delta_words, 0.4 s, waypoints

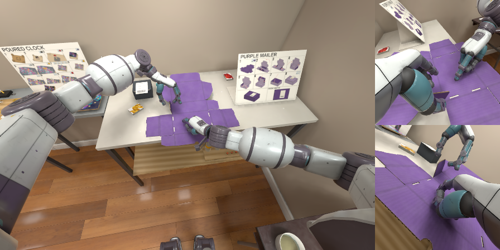R 29 673 467, -16 95 27, -44 -31 84, 0, tips 44 96 117, 40 136 150, 7 50 81. L -103 563 597, 6 94 -34, -98 -1 -18, 56, tips 21 -26 153, 30 -119 157, 6 -86 154. Base. Head -4 53. Camera 1512, 0 80 61, 100 0 0

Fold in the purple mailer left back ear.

R right 3 down 11 near 2 tipnear 2 tipright 2t500500500i497481505m500500500 L right 2 down 34 near 9 close 17t500490500i500507498m500508500 B500500500
